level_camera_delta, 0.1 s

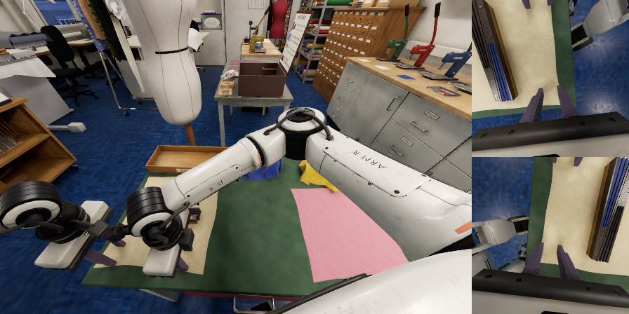R -138 495 127, 0 100 0, 4 0 100, 35. L -338 495 138, 0 100 0, -4 0 -100, 36. Base. Head -17 43. Camera 1298, 0 68 73, 100 0 0

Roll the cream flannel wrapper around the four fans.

R500505501 L500505500 B500500500
